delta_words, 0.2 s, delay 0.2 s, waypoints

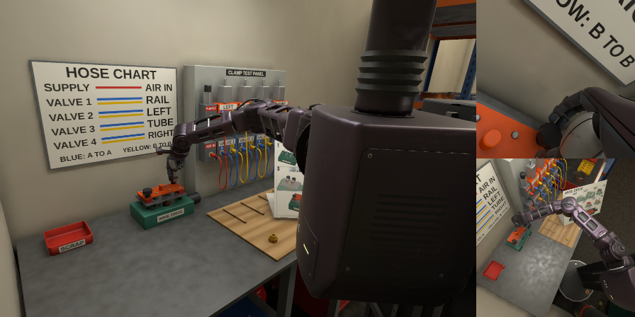R -223 374 923, 0 100 -1, -46 1 89, 37, tips 13 14 105, 20 64 106, 6 64 105, -8 33 51, -18 33 45. Base. Camera 497, 1 30 95, 100 -4 0

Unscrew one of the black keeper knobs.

R left 2 down 1 tipaway 1 cw 50 open 1t499500500i499500500m500500500r500501504l500500502 B500500500
